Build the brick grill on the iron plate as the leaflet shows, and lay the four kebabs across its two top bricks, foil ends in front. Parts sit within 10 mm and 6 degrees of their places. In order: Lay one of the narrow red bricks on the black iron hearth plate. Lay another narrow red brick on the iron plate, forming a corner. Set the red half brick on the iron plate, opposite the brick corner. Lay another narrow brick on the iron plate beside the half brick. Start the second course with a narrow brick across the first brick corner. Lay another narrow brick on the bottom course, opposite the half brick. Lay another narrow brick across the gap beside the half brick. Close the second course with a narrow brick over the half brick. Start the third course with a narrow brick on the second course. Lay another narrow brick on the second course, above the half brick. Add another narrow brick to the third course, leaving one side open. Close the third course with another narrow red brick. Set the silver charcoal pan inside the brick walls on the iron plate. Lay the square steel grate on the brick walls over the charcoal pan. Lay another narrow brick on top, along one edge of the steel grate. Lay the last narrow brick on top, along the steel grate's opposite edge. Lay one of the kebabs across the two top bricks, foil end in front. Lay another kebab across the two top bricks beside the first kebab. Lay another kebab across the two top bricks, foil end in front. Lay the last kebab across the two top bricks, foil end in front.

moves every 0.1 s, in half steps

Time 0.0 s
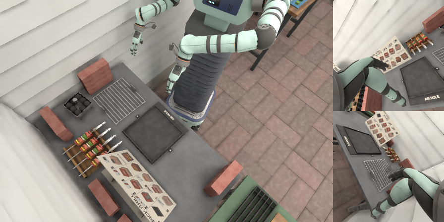C565 R475767477500600500456500410080t513490603i518589604m503590605e528736554 L524720385500600500544500590081t513510603i518411604m503410605e605652398

R503496501 L503496501
L503498503503500501500
L502502510508496505500
L500510523520490512500e503506497
L497516537535484519500e509506495
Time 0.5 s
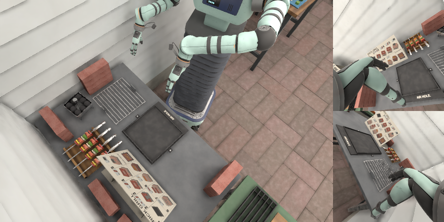C565 R475767477500600500456500410080t513490603i518589604m503590605e528736554 L523722389494599511539492592081t513510603i518411604m503411605e606653398

L492518550548476524500e514512492
L486518563563466529500e513522490
L481510574578456534500e519524488
L478494577591444536500e523526487
L474480572604432535500e531530486
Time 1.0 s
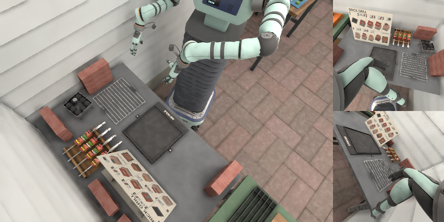C565 R475767477500600500456500410080t513490603i518589604m503590605e528736554 L516724409451563560512437577081t513510603i518411604m503410605e611658395

L469462557614422533500e530534488
L469446536625414529500e535536486
L472438506636406525500e538536487
L479440474644402517500e539544489
L492450445649402513500e539546491
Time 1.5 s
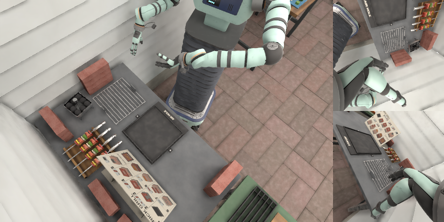C565 R475767477500600500456500410080t513490603i518589604m503590605e528736554 L506707410402486514509406467081t513510603i518411604m503410605e619667392

L506470421650400511500
L521492404647402509500
L538516399644406511500
L553538404635408510500e536538499
L564554417624412510500e534528500
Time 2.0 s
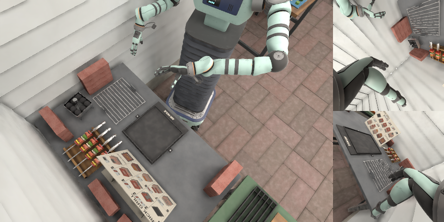C565 R475767477500600500456500410080t513490603i518589604m503590605e528736554 L516713381435526429574500433081t513510603i518411604m503410605e630678391

L569562435611418509500e535528502
L569562452595426508500e527524503
L566560466579432506500e527518503
L560554479565442503500e520516503
L550544489550454502500e516512502
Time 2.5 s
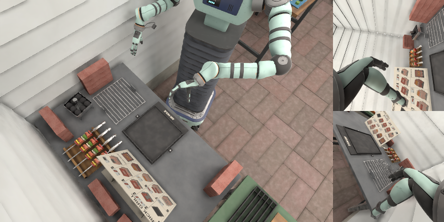C565 R475766477500600500456500410080t513490603i518589604m503590605e528736554 L534732371476578443594533506081t513510603i518411604m503410605e638684391

L537530496535466502500e511508502
L525516499522480500500e509504501
L511504500509492501500e502500499
Le496500500
hold
hold
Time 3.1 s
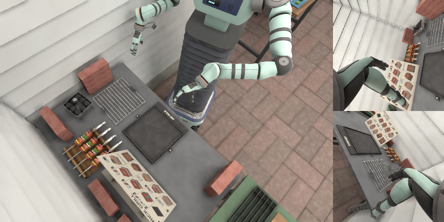C565 R475766477500600500456500410080t513490603i518589604m503590605e528736554 L539736370482586451592532523081t513510603i518411604m503410605e639685392

hold
hold
hold
L505494502
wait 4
Li501500500
Lm501500500
Li502500500m502500500
hold
hold
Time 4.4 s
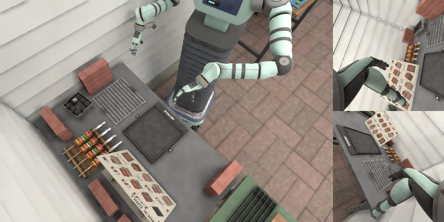C565 R475767477500600500456500410080t513490603i518589604m504590605e528736554 L539735370482586451592532522081t513510603i520411604m505410605e640685392

hold
hold
hold
hold
Ri501500500
Rm501500500
Ri502500500m502500500
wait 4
R506496498i500499500 L505492502500498500500i500501500
R515492479497492499500t500504501i500493501m500495500 L518474502504490505500t500496501i500507501m500505500
R530486456495484498500 L532450499509482512500i500507501
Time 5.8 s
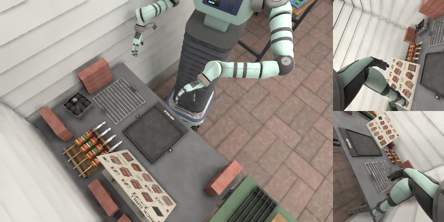C565 R477766473501600499460499408080t513491604i520585605m505587605e528737553 L541732371482586452590534528081t513509604i520415605m505413605e641684391

R544482436494476496500t500504501m500495500 L546428497515474516500t500496501m500505500
R555478421492470497500t500504501i500499500m501500500 L559414497518468519500t500497501i500501500m500501500
R559476415492470495500t500508501i500497500m500497500e476514449 L562410495517466521500t500491502i500503501m500503501e554466501
R557476416492470495500t500503500i500499500m500498500e477514440 L561408496517466521500t500497500i500501500m500502500
R557476414492468495500t500505501i500497500m500496500e474512437 L561408498519466521500t500495501i500503500m500503500
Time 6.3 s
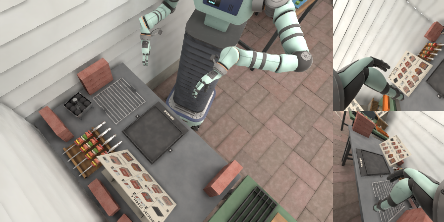C565 R492761451506600493486494401070t513499605i520580605m505583605e521740541 L557709370478590461569542559070t513501605i520420606m505417606e655677391

R557478414491468493500t500512501i500494501m500493500e473508435 L557414497518468519500t500488501i500507501m500507500
R555478414491470493500t500498500i500501500m500499500e476506432 L544430498514474514500t500502499i500498500m500501500
R556476416492470495500t500496499i500503500e478502427 L532450500508480510500
R556476416490468495500e479500424 L518474502504490505500
R557476414489468494500e482496421 L505488502
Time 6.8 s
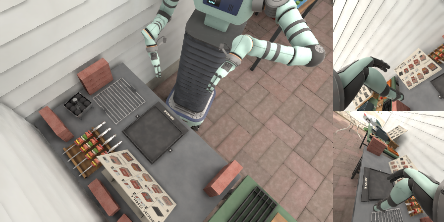C565 R508755426514598488516486402071t513498605i520581606m506581605e515741521 L566696369476591466553542573071t513502605i520418606m505419605e663669393

R557478414491470493500e487492417
R557478414492470495500e485486418
R557476414490468495500e469474420 L501498502
R556476416491468493500e473470418
R554476417491470493500e478464414
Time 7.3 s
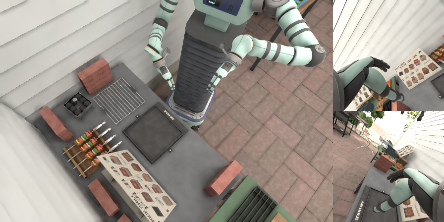C565 R524750402523596487543478413072t513497605i520581606m506581605e509736498 L566695369476591465553542573072t513503604i520418606m505419605e663669393

R555478414490470495500e481458413
R555478414490470495500e486450409
R553478420491472493500e485442411
R542480437493478494500e487444428
R526486458494486496500e495458448
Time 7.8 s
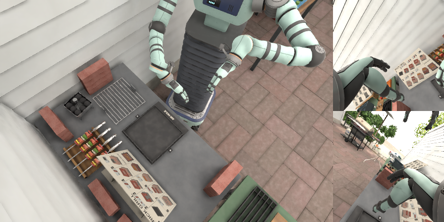C565 R538745381531594488563470428072t513497605i520581606m506581605e504722475 L566696369476591466553542573072t513503604i520418606m505419605e663669393

R514490480495492498500e498478473
Re501492491
hold
hold
hold
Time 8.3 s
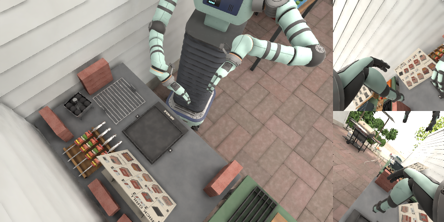C565 R539744379532594487564469430072t513497605i520581606m506581605e504719472 L566695369476591465553542573072t513503604i520418606m505419605e663668393

hold
L499498503
R499496503 L499498503
hold
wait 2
L499496503 B501502500
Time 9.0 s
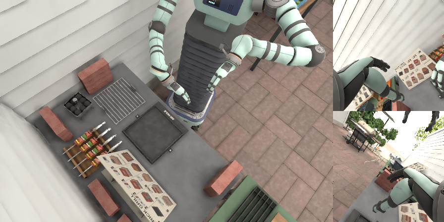C565 R539744379532594487564469430072t513497605i520581606m506581605e504719472 L565696369476591466553542573072t513503604i520418606m505419605e663669393

B503508499
B506516498
B509524497
B512533496
R509498495 B514540495
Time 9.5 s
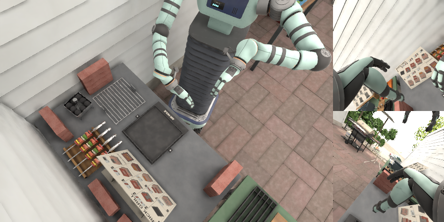C565 R544744372532594486563468429072t513497605i520581606m506581605e512719464 L571695362476591465554542573072t513503604i520418606m505419605e670669384

B517546494
B519552494
B521557494
B522560493
B523562492
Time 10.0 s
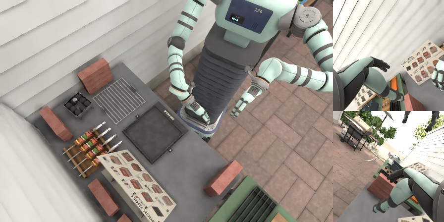C565 R563744350531594486561468428072t513497605i520581606m506581605e532719444 L590695339475591466556542571072t513503604i520418606m505419605e688669359

B523564492
B523564492
B524563492
B523561492
B522557493
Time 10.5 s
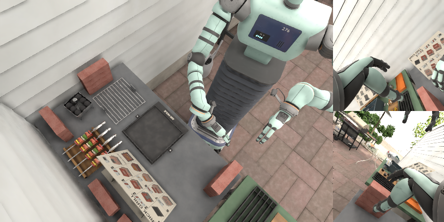C565 R585744325531594485559468426072t513497605i520581606m506581605e557719418 L611695313474591467558542570072t513503604i520418606m505419605e710669329

B520553494
B518548494
B515542494
B512535496
B510528497
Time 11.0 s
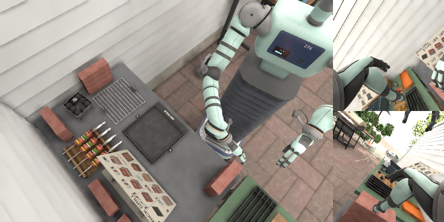C565 R600744305530594484558469425072t513497605i520581606m506581605e573719399 L626695292473591468559542568072t513503604i520418606m505419605e725669307

B507520498
B503511499
hold
hold
hold
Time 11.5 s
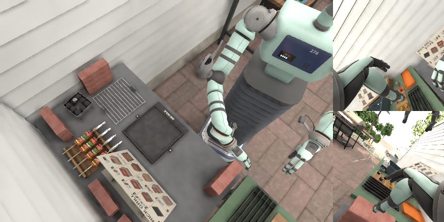C565 R603744301530594484557468424072t513497605i520581606m506581605e577719395 L629695288473591468560542568072t513503604i520418606m505419605e728669302

hold
hold
hold
hold
hold
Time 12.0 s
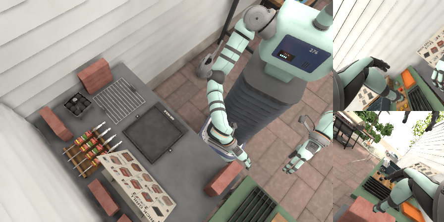C565 R604744301530594484557468424072t513497605i520581606m506581605e578719395 L629695288473591468560542568072t513503604i520418606m505419605e729669303

hold
hold
hold
hold
R502498495e496506501 Le496502500
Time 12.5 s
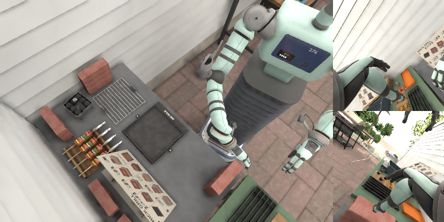C565 R603744301530594484557468424072t513497605i520581606m506581605e577719395 L629695289473591468560542568072t513503604i520418606m505419605e729669303

R503498497e494510500 Le495506498
Re492514501 L501498497e495508498
Re492512501 Le495504498
Re491514499 L500498496e495506498
Re491516499 Le495508498
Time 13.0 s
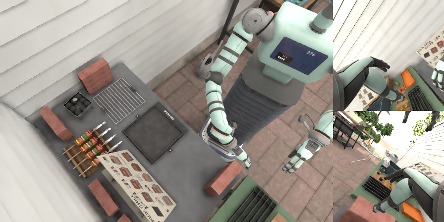C565 R603744301530594484557468424072t513497605i520581606m506581605e576722395 L629695289473591468560542568072t513503604i520418606m505419605e729670302

Re491518499 Le495510498
Re489518498 Le493510498
Re489520498 Le493510498
Re488524496 Le492512497
R500496496e487524494 Le492512497
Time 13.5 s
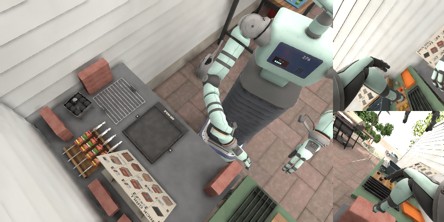C565 R603744301530594484557468424072t513497605i520581606m506581605e574727394 L629695289473591468560542568072t513503604i520418606m505419605e728673302

Re485526495 Le492514497
Re483526496 L500496496e492514497
Re483526494 Le492516497
R501498497e484526493 Le492516497
Re484526493 Le492516497
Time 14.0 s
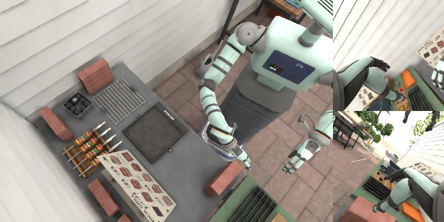C565 R603744301530594484557468424072t513497605i520581606m506581605e570734391 L629695289473591468560542568072t513503604i520418606m505419605e728678302

Re484526491 Le490516497
R501498497e481526490 Le490518495
Re481526490 L501498497e490520495
Re483524489 Le490520495
Re483522489 Le490518495
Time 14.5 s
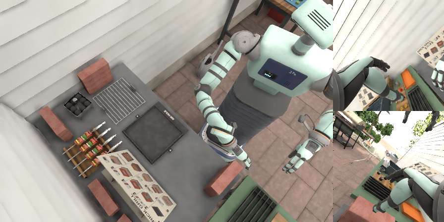C565 R603743301530594484557469424072t513497605i520581606m506581605e566741388 L629695289473591468560542568072t513503604i520418606m505419605e726683301

Re483522489 Le490516495
Re482522488 Le488518496
Re482522488 Le487520494
Re482522488 Le487520494
Re482522488 Le487518494
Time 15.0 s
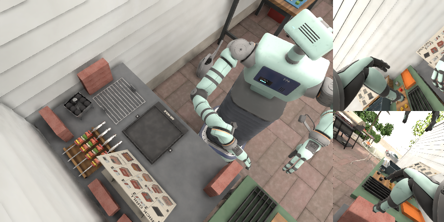C565 R603743301530594484557468424072t513497605i520581606m506581605e561747384 L629695289473591468560542568072t513503604i520418606m505419605e724689300

Re483522485 Le487518494
Re482522486 Le485520495
Re481520484 Le484522493
Re481520484 Le483522494
Re481520484 Le483522494
